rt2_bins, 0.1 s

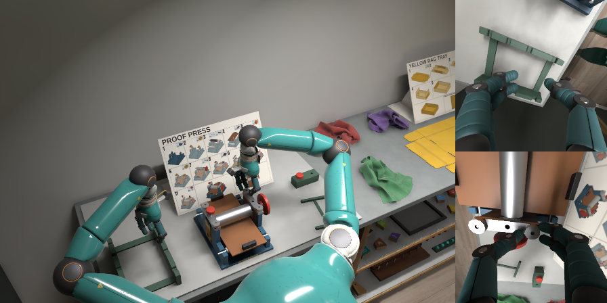R 471 -183 165, 1 0 -100, 100 5 1, 24, tips 0 -21 145, 12 20 146, -12 21 147. L 454 184 181, -1 -1 -100, -98 -20 1, 42, tips 0 30 146, 12 -29 146, -12 -29 146. Base. Camera -371 443 1177, 65 -42 -63, -54 -84 0

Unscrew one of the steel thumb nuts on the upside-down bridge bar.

0 128 128 128 129 128 82 187 128 128 128 128 128 128 128 128 128 128 128 128 128 128 128 170 128 128 128 128 128 128 128 128 128 128 128 128
